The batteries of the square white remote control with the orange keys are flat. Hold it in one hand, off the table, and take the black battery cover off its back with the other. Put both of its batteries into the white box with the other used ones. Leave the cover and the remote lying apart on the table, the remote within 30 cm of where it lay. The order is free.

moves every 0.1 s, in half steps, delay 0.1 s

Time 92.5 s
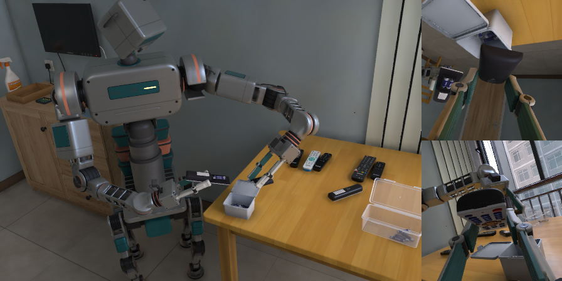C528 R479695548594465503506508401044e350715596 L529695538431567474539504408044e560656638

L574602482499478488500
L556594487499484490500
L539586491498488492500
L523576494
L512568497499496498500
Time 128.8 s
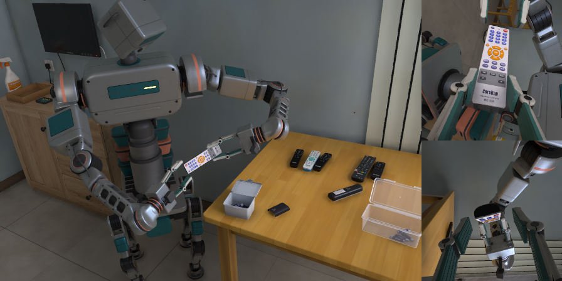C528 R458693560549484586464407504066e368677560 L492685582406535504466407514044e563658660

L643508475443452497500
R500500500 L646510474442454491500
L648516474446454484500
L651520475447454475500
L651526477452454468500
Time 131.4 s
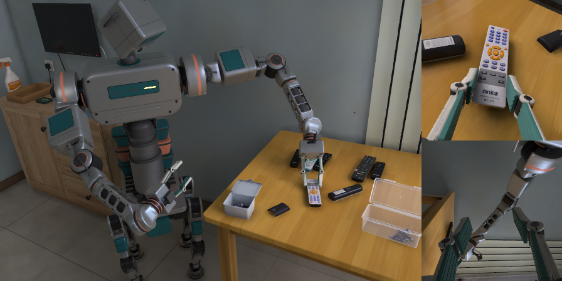C528 R458693559549485586464407504066e369677560 L587723571487558419401500516044e565632682

hold
hold
L500500500
hold
hold
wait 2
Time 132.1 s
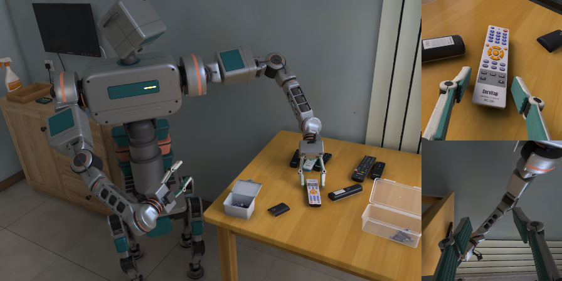C528 R458693559549485586464407504066e369677560 L587723571487558419401500516065e565632682

L501490502
L502474506
L504446513
L504416522
L503394526
L504382528
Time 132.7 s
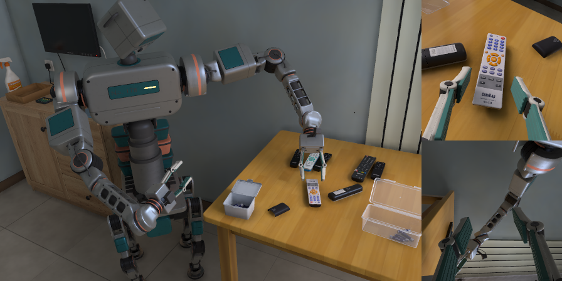C528 R458693559549484586464407503066e369677560 L587715574487558419401500516065e565626684

L503390526
L504406522
L502434516
L501462510
hold
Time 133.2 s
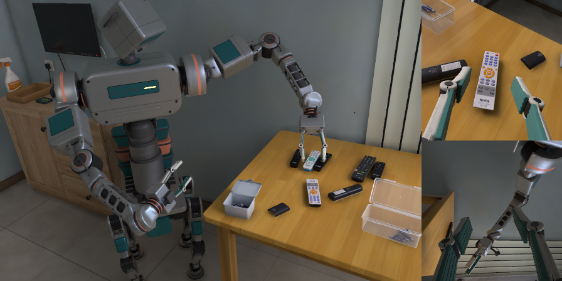C528 R458693559549484586464407503066e369677560 L588696578487558419401500516065e561610689

L501494502
hold
hold
hold
hold
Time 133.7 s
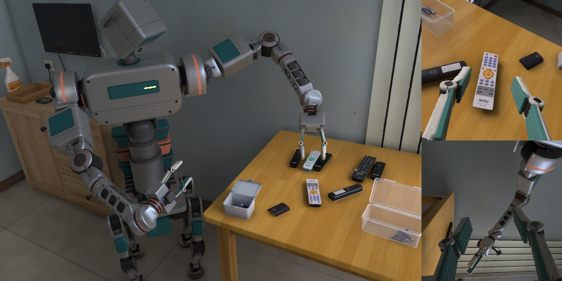C528 R458693559549485586464407504066e369677560 L588694578487558419401500516065e560608690

hold
hold
hold
hold
hold
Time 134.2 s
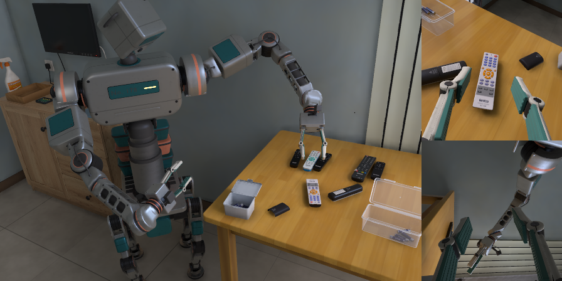C528 R458693559549485586464407504066e369677560 L588694578487558419401500516065e560608690

done
